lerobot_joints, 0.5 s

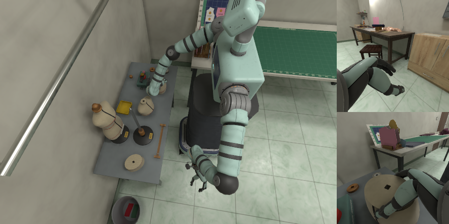R joints 68 9 -116 47 123 -121 -86, 425 -229 91, 37 -66 -65, -89 -45 -5, 81, tips 14 -12 102, 19 94 101, 4 97 100. L joints 11 76 -76 115 68 -125 -82, 140 536 116, 37 63 -68, 86 -50 0, 40, tips 13 -13 105, 18 -66 105, 4 -66 106. Torso joints 329. Base. Camera 271 584 1134, 5 -46 -89, -100 -6 -2
{"right_j1.pos": 68.0, "right_j2.pos": 9.4, "right_j3.pos": -115.7, "right_j4.pos": 47.0, "right_j5.pos": 123.3, "right_j6.pos": -120.8, "right_j7.pos": -86.0, "right_grip.pos": 100, "right_thumb_x.pos": 14.0, "right_thumb_y.pos": -11.7, "right_thumb_z.pos": 102.1, "right_index_x.pos": 18.7, "right_index_y.pos": 94.0, "right_index_z.pos": 101.2, "right_middle_x.pos": 3.7, "right_middle_y.pos": 97.2, "right_middle_z.pos": 99.7, "left_j1.pos": 11.4, "left_j2.pos": 76.3, "left_j3.pos": -76.5, "left_j4.pos": 114.6, "left_j5.pos": 68.2, "left_j6.pos": -124.9, "left_j7.pos": -81.5, "left_grip.pos": 50, "left_thumb_x.pos": 12.6, "left_thumb_y.pos": -12.7, "left_thumb_z.pos": 104.9, "left_index_x.pos": 17.8, "left_index_y.pos": -65.7, "left_index_z.pos": 104.9, "left_middle_x.pos": 3.8, "left_middle_y.pos": -65.6, "left_middle_z.pos": 105.6, "t1.pos": 328.8, "forward.pos": 0.0, "left.pos": 0.0, "turn_left.pos": 0.0}

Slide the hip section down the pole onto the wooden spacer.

{"right_j1.pos": 70.8, "right_j2.pos": 12.2, "right_j3.pos": -115.7, "right_j4.pos": 53.3, "right_j5.pos": 125.7, "right_j6.pos": -122.2, "right_j7.pos": -82.6, "right_grip.pos": 99, "right_thumb_x.pos": 13.7, "right_thumb_y.pos": 12.3, "right_thumb_z.pos": 105.1, "right_index_x.pos": 17.2, "right_index_y.pos": 74.2, "right_index_z.pos": 105.5, "right_middle_x.pos": 3.6, "right_middle_y.pos": 89.6, "right_middle_z.pos": 101.3, "left_j1.pos": 11.4, "left_j2.pos": 76.4, "left_j3.pos": -76.5, "left_j4.pos": 114.6, "left_j5.pos": 68.1, "left_j6.pos": -124.7, "left_j7.pos": -81.6, "left_grip.pos": 51, "left_thumb_x.pos": 12.7, "left_thumb_y.pos": -12.0, "left_thumb_z.pos": 105.1, "left_index_x.pos": 17.8, "left_index_y.pos": -65.8, "left_index_z.pos": 104.9, "left_middle_x.pos": 3.8, "left_middle_y.pos": -65.5, "left_middle_z.pos": 105.7, "t1.pos": 328.9, "forward.pos": 0.0, "left.pos": 0.0, "turn_left.pos": 0.0}
